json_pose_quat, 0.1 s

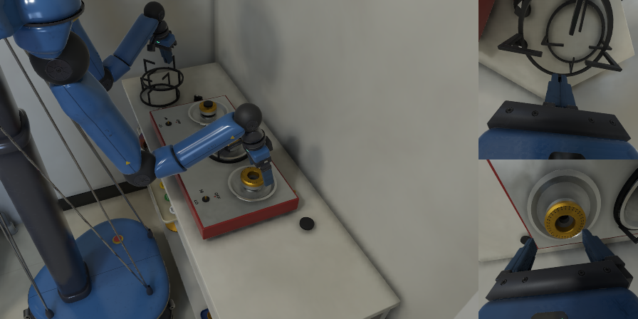R 541 -278 148, 25 0 -97, 0 100 0, 90. L 458 424 172, 19 16 -97, -62 79 1, 4. Base. Camera 102 -1039 1007, 32 66 -68, 92 -40 4
{"right": {"position": [0.541, -0.278, 0.148], "rotation": [0.124, 0.000, 0.992, -0.002], "gripper": 0.090}, "left": {"position": [0.458, 0.424, 0.172], "rotation": [0.119, -0.323, 0.938, 0.045], "gripper": 0.004}, "base": [0.000, 0.000, 0.000]}

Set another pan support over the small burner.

{"right": {"position": [0.569, -0.316, 0.151], "rotation": [0.123, 0.001, 0.992, -0.001], "gripper": 0.060}, "left": {"position": [0.476, 0.372, 0.186], "rotation": [0.128, -0.228, 0.965, 0.029], "gripper": 0.000}}
